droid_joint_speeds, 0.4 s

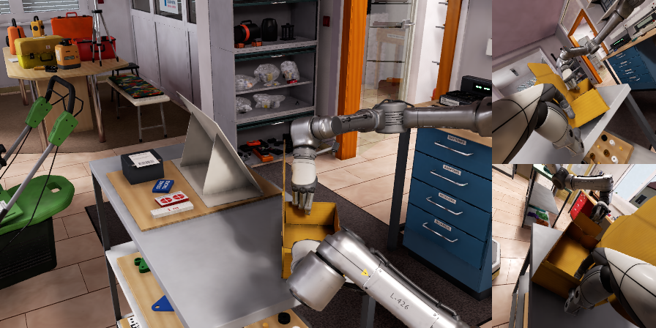R joints 62 50 -52 97 99 -68 -35, 658 -134 44, 1 0 -100, 6 100 0, 0, tips 18 39 120, 20 61 121, 7 49 67, -11 46 60. L joints 39 46 -14 94 109 -77 -49, 643 201 69, 2 -46 -89, -11 88 -46, 10, tips 17 -32 121, 18 -69 123, 7 -47 79, -11 -44 70. Torso joints 664. Base. Camera 664 1046 692, 13 -91 -39, -99 -13 -2

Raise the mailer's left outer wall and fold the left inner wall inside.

[0.00, 0.00, 0.00, 0.00, 0.00, 0.00, 0.00, 1.00, 0.000, 0.000, 0.000, 0.000, 0.000, 0.000, 0.000, 0.000, 0.000, 0.000, 0.000, 0.000, -0.23, -0.26, 0.17, -0.31, 0.23, 0.02, -0.50, 0.89, 0.001, -0.002, 0.002, 0.001, 0.003, 0.001, 0.000, 0.002, 0.002, 0.000, 0.000, -0.002, 0.000, 0.000, 0.000, 0.000]
